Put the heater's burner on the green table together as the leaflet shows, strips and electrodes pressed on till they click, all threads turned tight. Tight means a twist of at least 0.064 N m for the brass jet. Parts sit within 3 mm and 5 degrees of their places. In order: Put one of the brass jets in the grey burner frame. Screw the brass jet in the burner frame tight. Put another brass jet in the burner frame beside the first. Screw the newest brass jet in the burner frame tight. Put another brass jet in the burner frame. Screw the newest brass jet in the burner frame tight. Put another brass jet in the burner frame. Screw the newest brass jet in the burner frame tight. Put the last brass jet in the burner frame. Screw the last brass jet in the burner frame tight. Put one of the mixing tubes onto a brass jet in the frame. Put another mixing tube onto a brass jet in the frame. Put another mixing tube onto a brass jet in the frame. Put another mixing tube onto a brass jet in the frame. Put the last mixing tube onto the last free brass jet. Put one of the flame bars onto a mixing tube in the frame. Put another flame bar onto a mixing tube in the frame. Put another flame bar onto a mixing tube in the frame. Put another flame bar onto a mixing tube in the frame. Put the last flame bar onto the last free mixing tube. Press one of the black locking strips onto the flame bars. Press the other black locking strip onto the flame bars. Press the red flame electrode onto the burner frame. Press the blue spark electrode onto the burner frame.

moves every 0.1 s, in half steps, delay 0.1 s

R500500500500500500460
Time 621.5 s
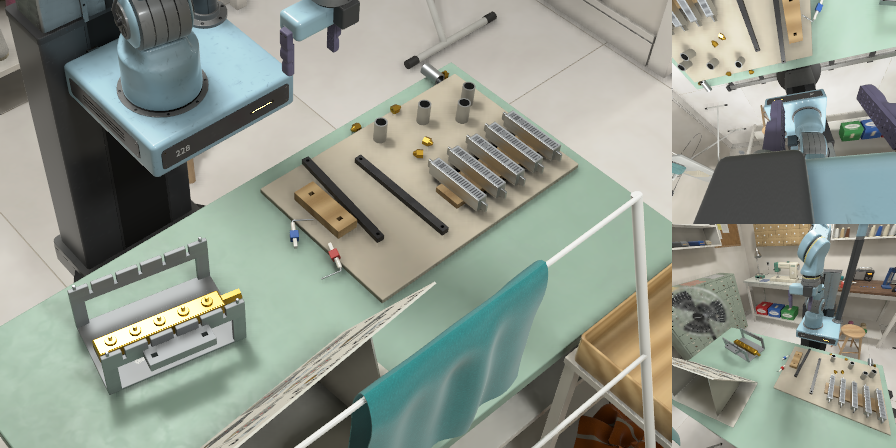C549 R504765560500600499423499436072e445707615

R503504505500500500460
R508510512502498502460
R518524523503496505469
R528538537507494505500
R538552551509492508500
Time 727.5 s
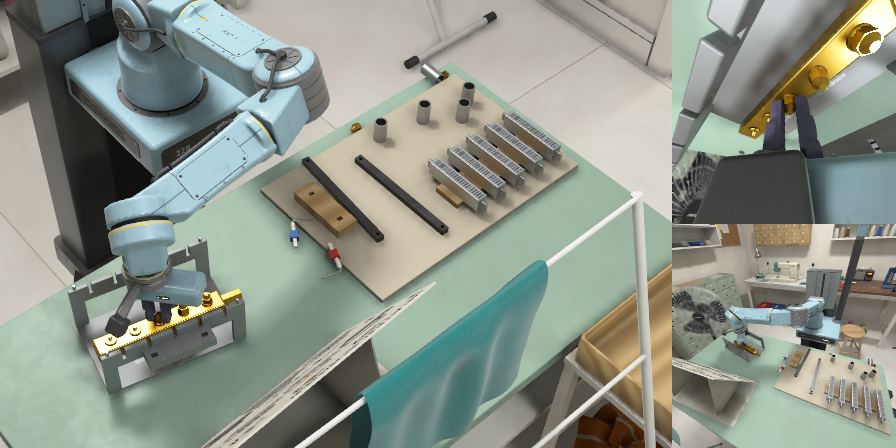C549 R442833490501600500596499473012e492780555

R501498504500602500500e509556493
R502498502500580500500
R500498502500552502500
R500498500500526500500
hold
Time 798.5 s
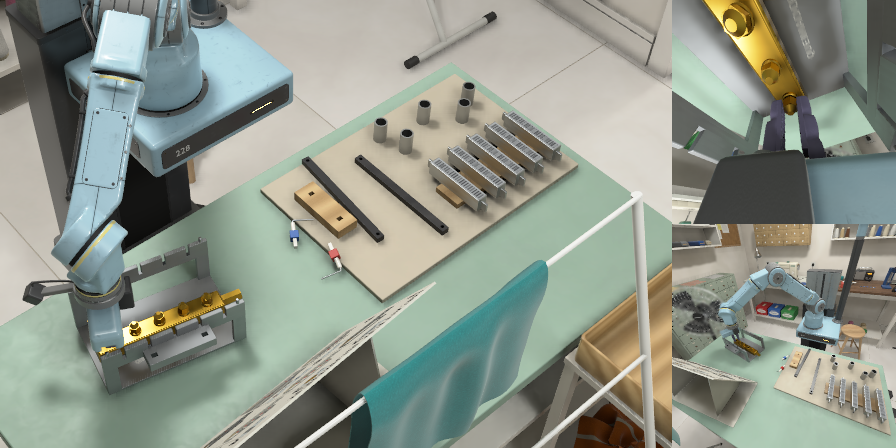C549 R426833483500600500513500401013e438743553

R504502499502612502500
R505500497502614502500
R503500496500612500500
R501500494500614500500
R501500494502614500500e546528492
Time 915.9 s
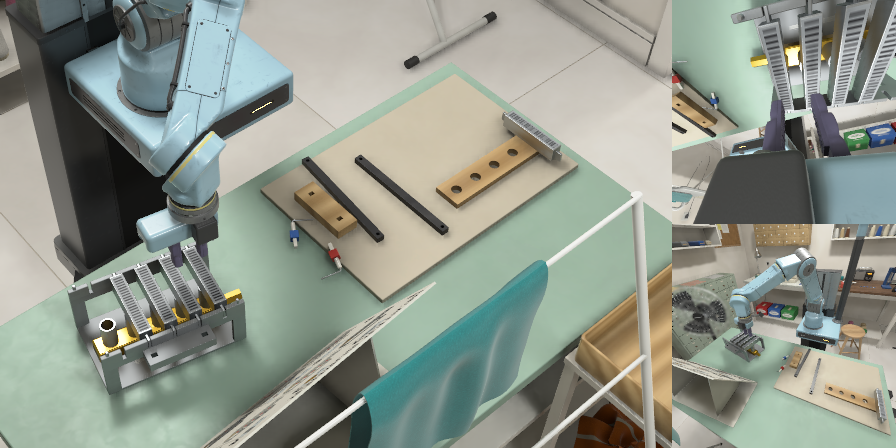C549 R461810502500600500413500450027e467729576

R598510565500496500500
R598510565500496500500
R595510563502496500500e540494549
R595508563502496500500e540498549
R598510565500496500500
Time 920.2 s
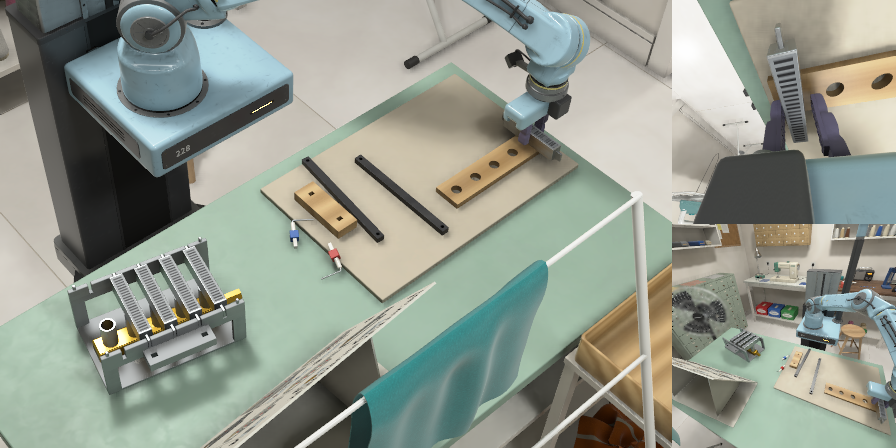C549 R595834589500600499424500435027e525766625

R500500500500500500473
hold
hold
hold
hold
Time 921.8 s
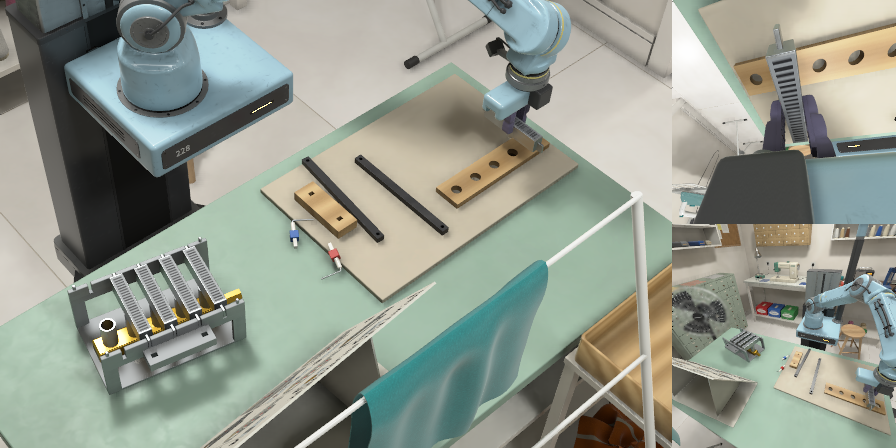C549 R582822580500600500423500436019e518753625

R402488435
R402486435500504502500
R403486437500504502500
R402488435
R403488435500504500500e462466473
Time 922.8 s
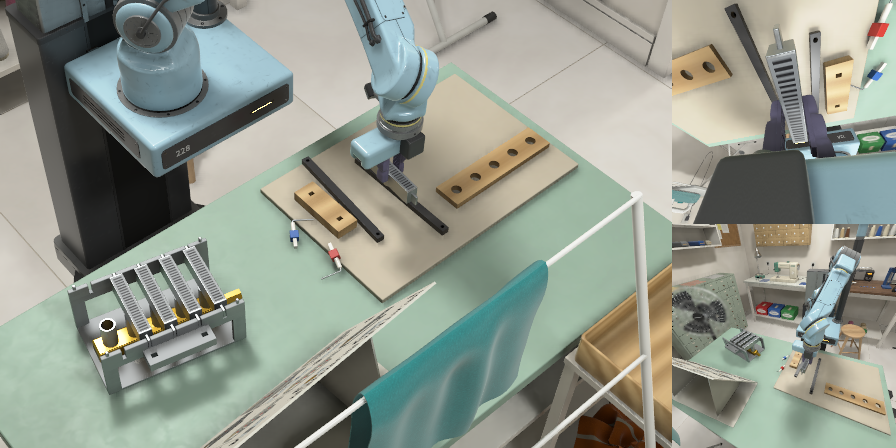C549 R528816546500600500419500442019e494729611

R405488437500504500500e467486466
R405488437e469490464
R405488437500504502500e466492462
R402486435e464494459
R403488435500504500500e467496458
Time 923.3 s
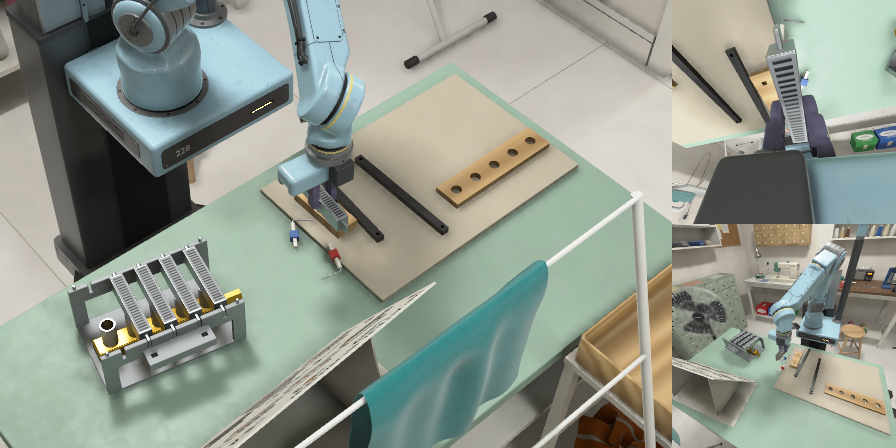C549 R502813529500600500417500445019e484725600

R403488435500504500500e467500456
R403488437500504500500e465504454
R403488437498504500500e465506454
R403488435498504500500
R405488435500504500500
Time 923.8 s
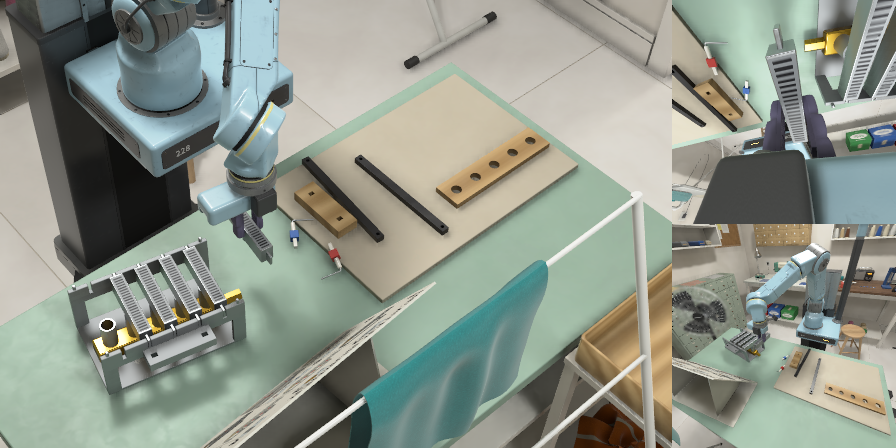C549 R475809512500600500415500447019e475725588

R403488437500504500500
R403488437500504500500
R405488437
R405488435498504500500
R403492437e457534442
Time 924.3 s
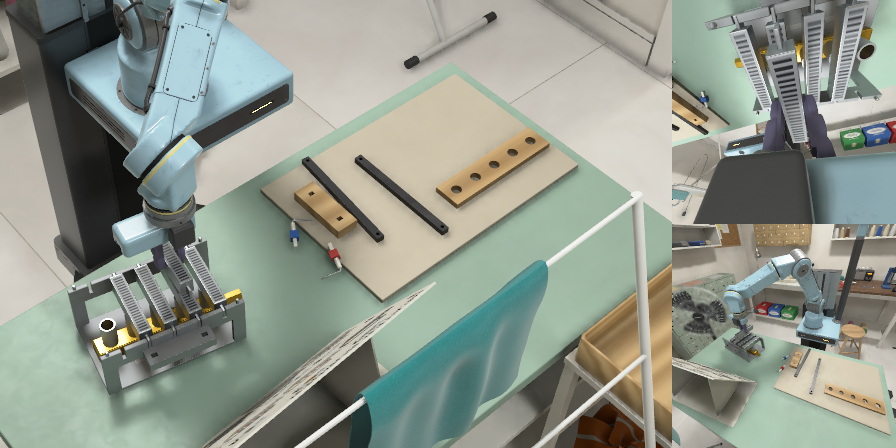C549 R448806494500600500413500450019e463730572

R409500440500504500500e459540440
R429524452
R450546469
R478546486
R493532495498502502500
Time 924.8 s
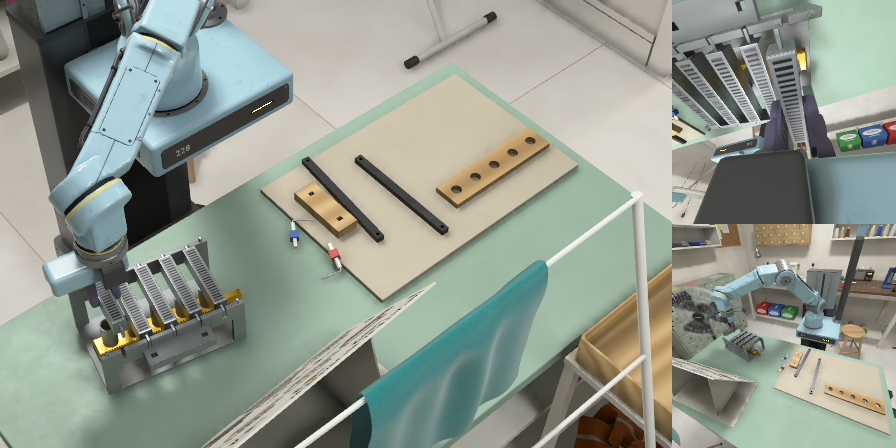C549 R429812482500600500412501452019e452740558

R500516500
R500504500500500500500
hold
hold
hold
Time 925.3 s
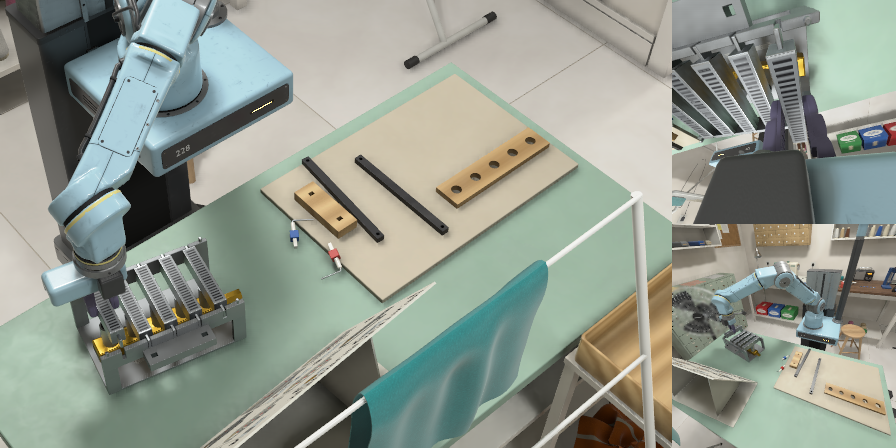C549 R428815482500600500412500453019e452742556

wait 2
R502508500
R502518502
R502526502
R500526500
R502522500
R502516500
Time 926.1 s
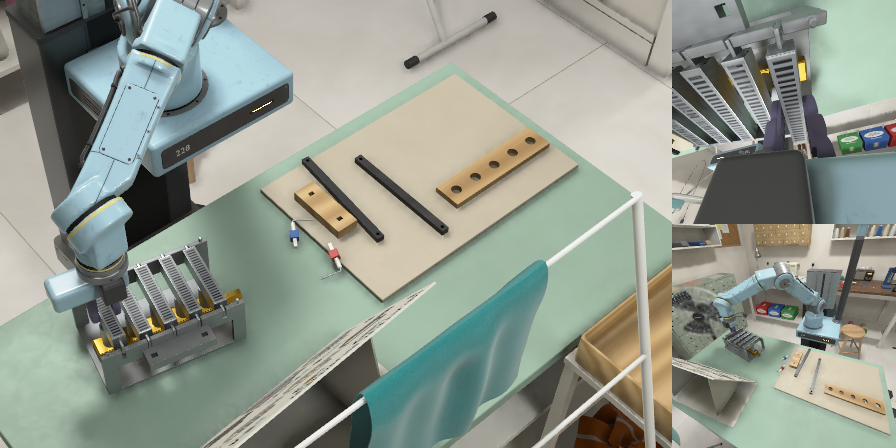C549 R428820482500600500412500453019e453743555

R500508500
hold
hold
R500502500500500500510
R500502500500500500508
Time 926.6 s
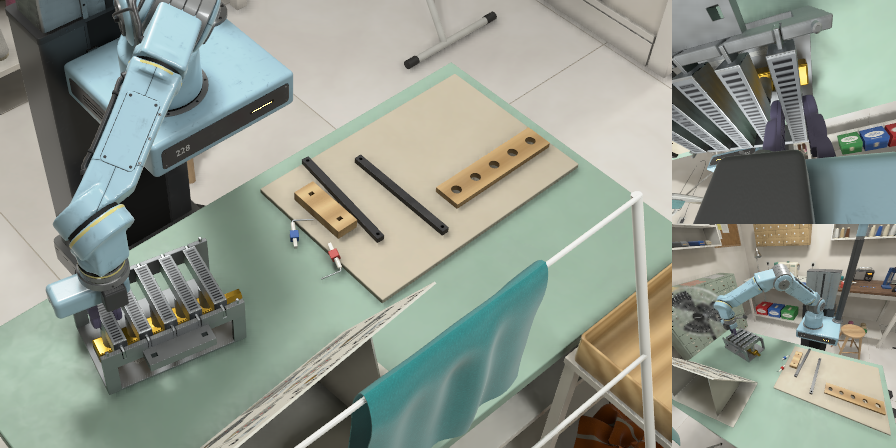C549 R429822482500600500412500453019e453744555

hold
R500498500
R502492500
R504482503
R504460503
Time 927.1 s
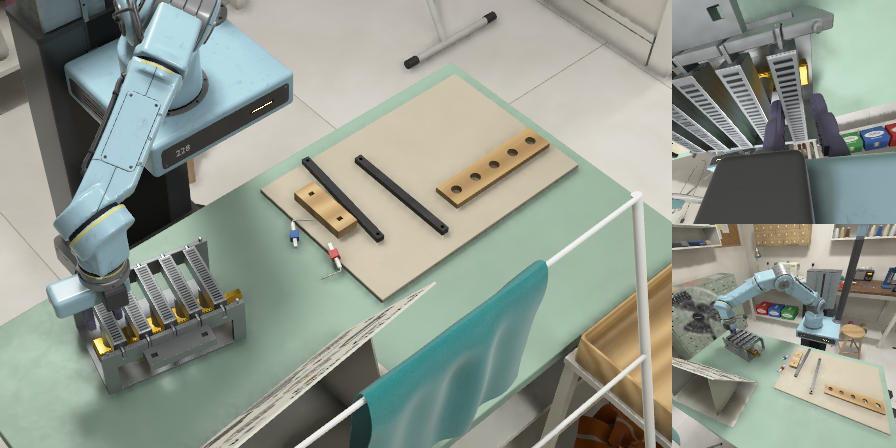C549 R429821482500600500412500453027e453744555

R508436503500504500500
R530438515500520500496
R565466533500546500500
R596494547500566500500e581486546
R605510552500574500500e593496548
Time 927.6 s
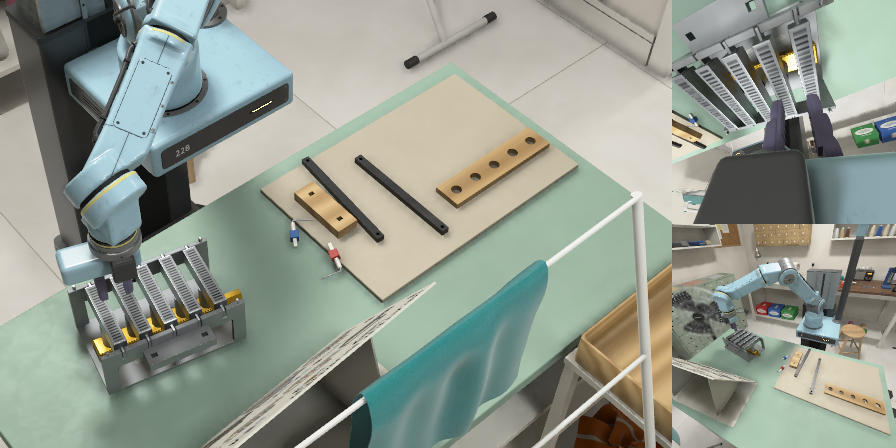C549 R436809486500600500405500469023e458738562

R605518552502576500500
R604520554502576500500
R608520555500578500500
R606518554500576500500e590522558
R606520554502576500500e592532558
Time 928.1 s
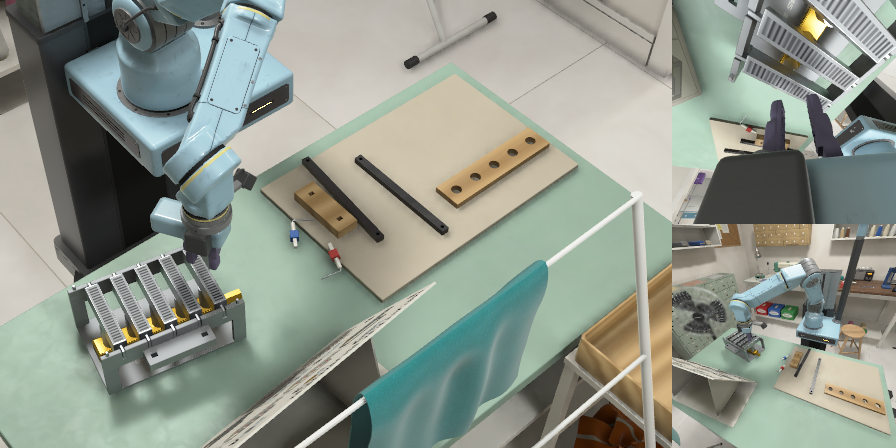C549 R465813500500600500408500540023e482738576

R606520554502578500500
R605518552500576500500
R606518554500576500500
R607520553500576500500e574556565
R605520552500576500500e570562565
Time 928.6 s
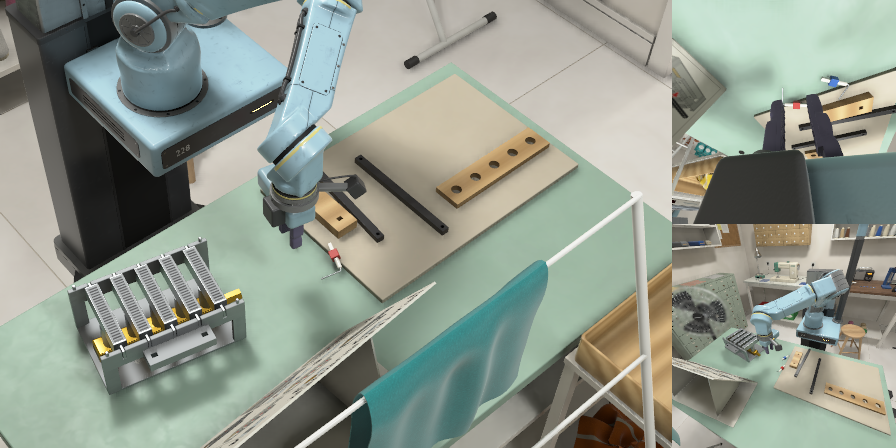C549 R495818515500600500459500591023e506748593

R607520553500576500500e564564564
R605518552500576498500e557566560
R606520554500576498500
R608520555500576500500
R601518552500574500500
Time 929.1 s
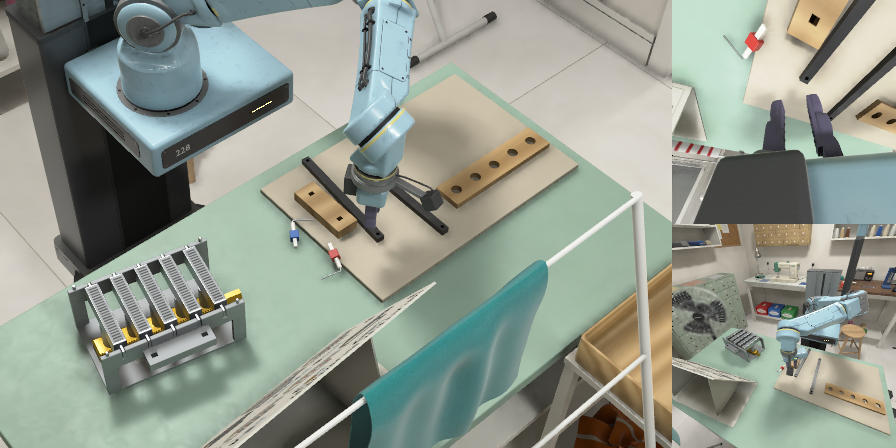C549 R524823529500600500530500595023e523766610

R586516543500564498500
R567512534500550498500
R543508521500532500500
R522504512500518500500e507524509
R508502503
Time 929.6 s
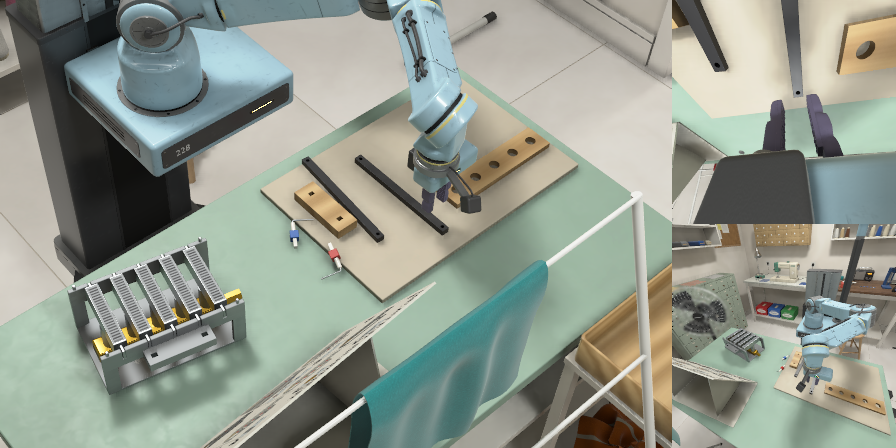C549 R546827539500600500575500567023e529780619

hold
hold
hold
hold
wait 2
R492504509
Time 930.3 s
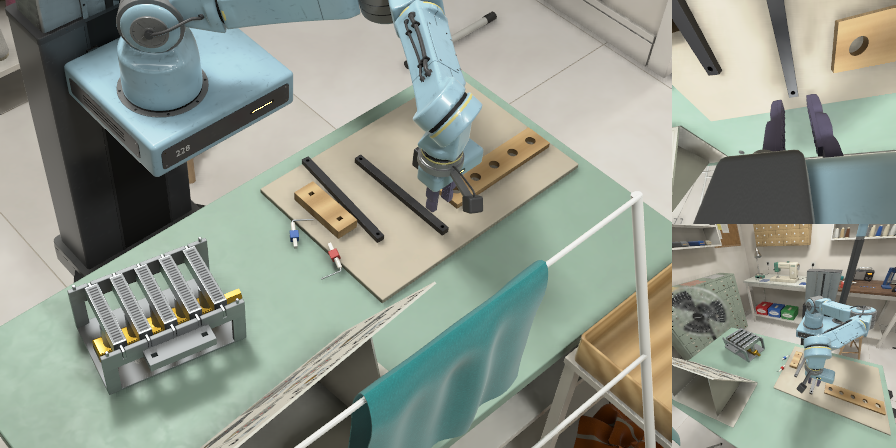C549 R547827540500600500576500565023e530782620

R482508521
R469512539
R459520550
R462534546
R472544532
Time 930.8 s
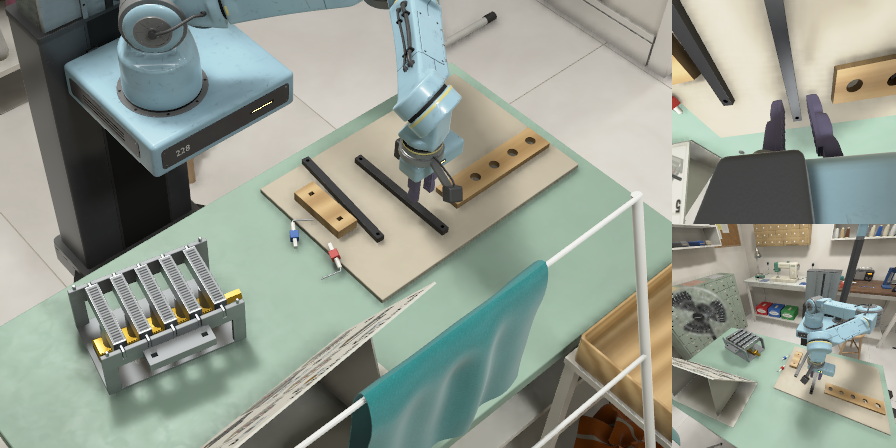C549 R540831549500600500576500565023e530781629

R485542516
R495530507
R502516502
hold
R502500500
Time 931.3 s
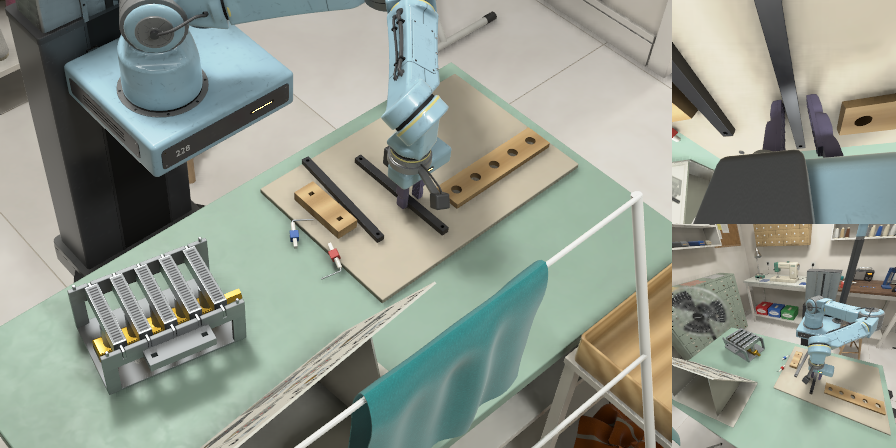C549 R537839552500600500576500565023e531786634

R500498500500500500477
hold
R500500500
hold
hold
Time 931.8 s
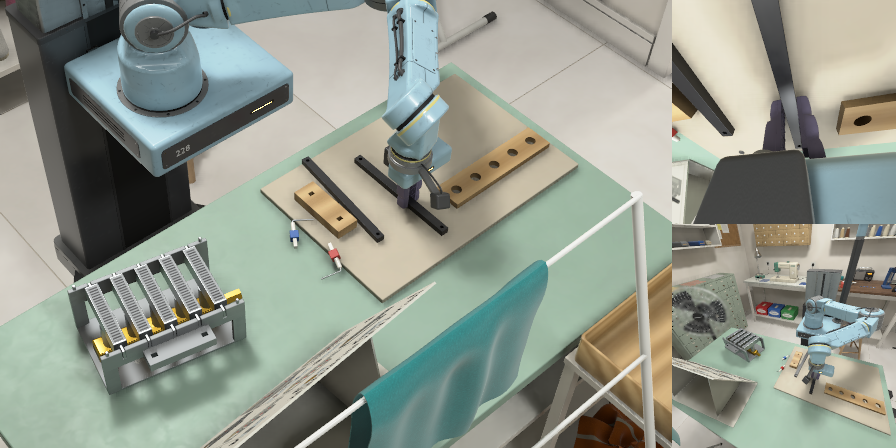C549 R537839552500600500576500565013e531786634

hold
hold
hold
R500488500
R496472497500498500500
R481450491500492500500
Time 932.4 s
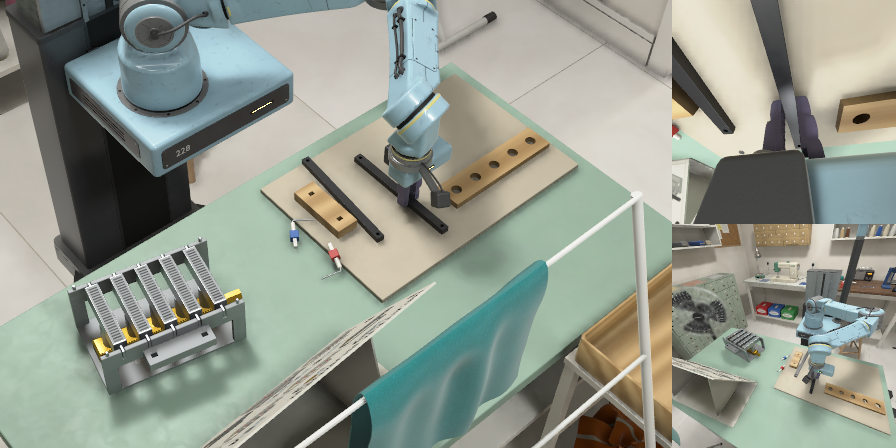C549 R537837552500600500576500565013e531786634

R461436479500484500500
R431444464500474500500e479432466
R405460451500464500500e476434451
R394474446500458500500e472436440
R392476445500456500500e467436434
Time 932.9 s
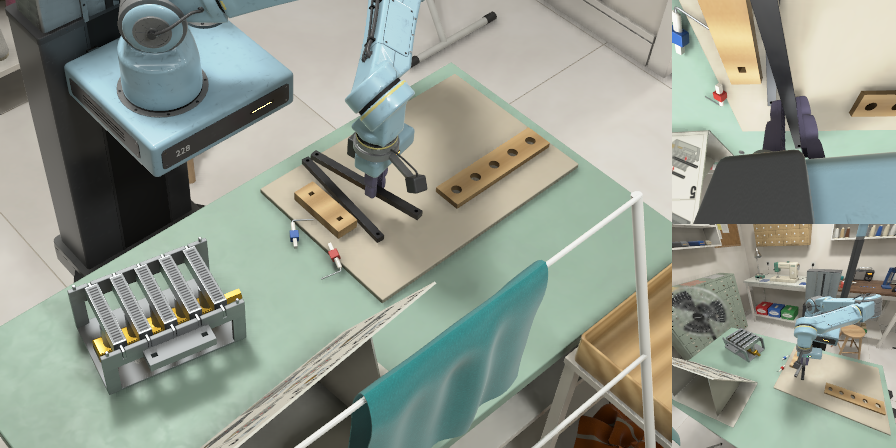C549 R520825544500600500558500581013e527770627

R394478446500458500500
R392476445500458502500
R392476445500458502500
R392476445500456502500
R396478446500458500500
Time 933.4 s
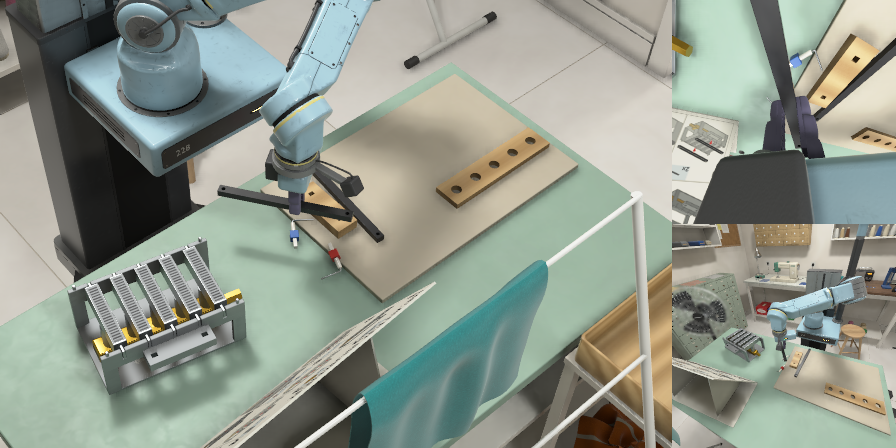C549 R490818529500600500521500598013e515752608

R394476446500458500500e433458426
R392476445500458500500
R394478446500458500500
R394476446500458500500
R397478448500458502500
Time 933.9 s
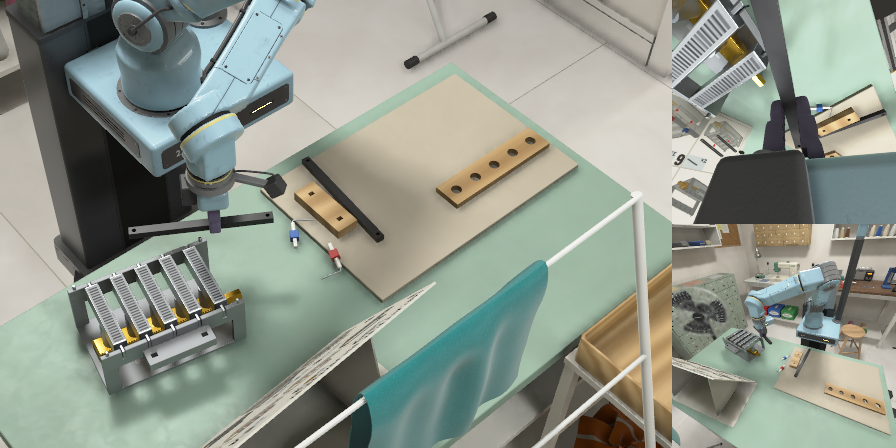C549 R460812515501600500480500598013e495740588

R408490454500462502500
R425506461500470500500e450502449
R455518476500482500500
R483524491
R498516500
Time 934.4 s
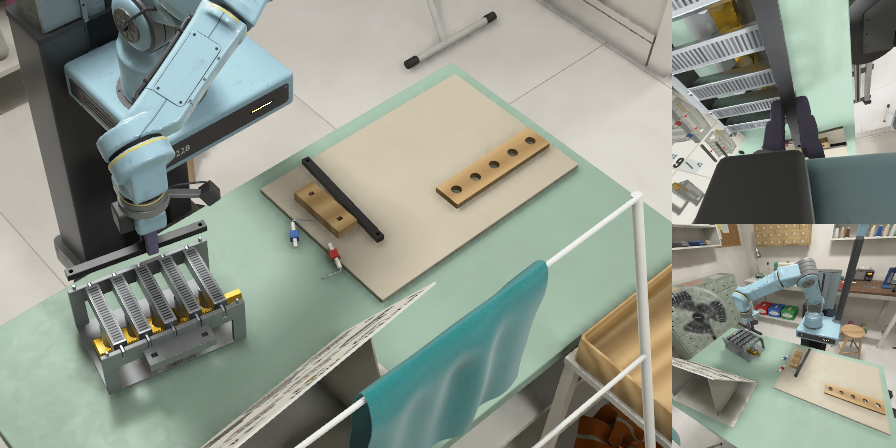C549 R441813505500600501454499589013e478738573

hold
hold
hold
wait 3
R500508500498498500500
R500514500498496500500
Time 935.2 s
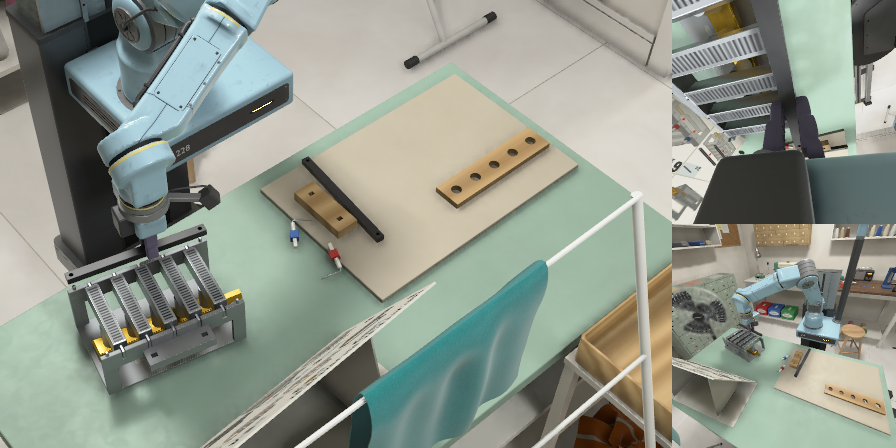C549 R441814505500600501455499589013e479738573

R500516500
R500514500500498500500
R500512500
R500508500
hold
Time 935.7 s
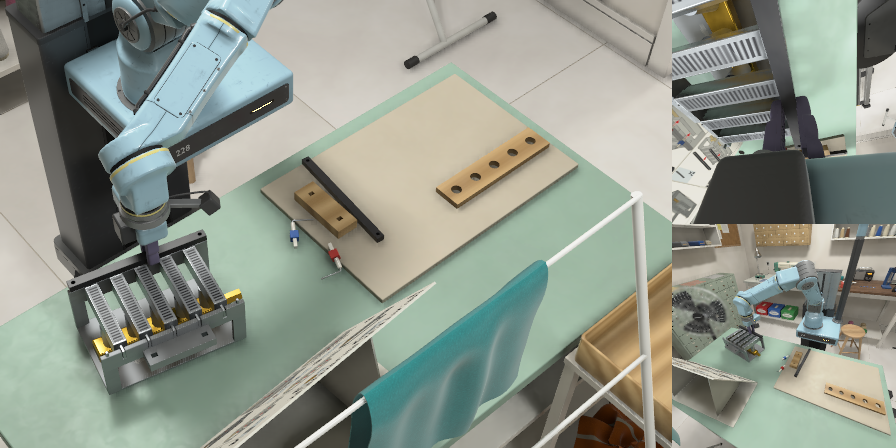C549 R441818505500600500453500588013e479740572

R500502500
hold
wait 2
R500506500
R500514500
R500520500
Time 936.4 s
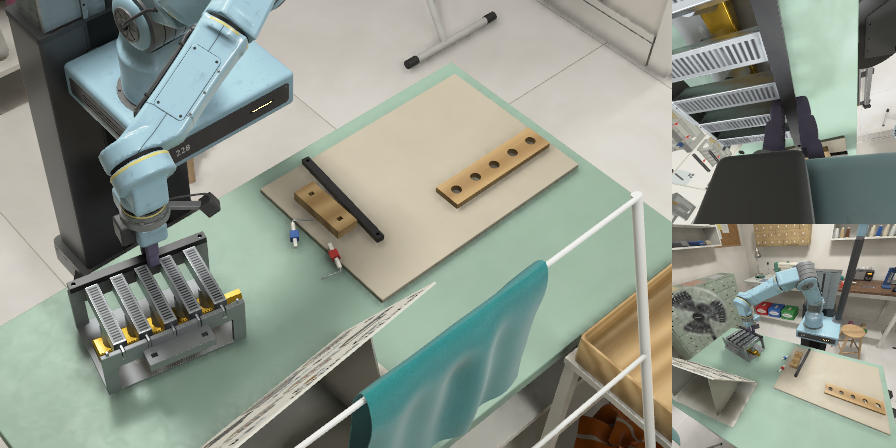C549 R440819505500600500453500588013e479740571

R500526500
hold
hold
R502516500
R502510500
R502502500
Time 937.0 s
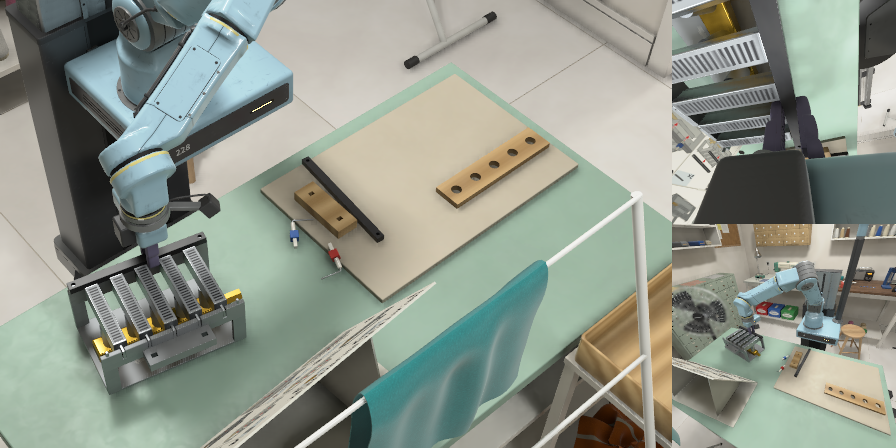C549 R440819505500600500453500588013e479740571

R502496500
R500494500
hold
hold
R500500500
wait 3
R500500500500500500510
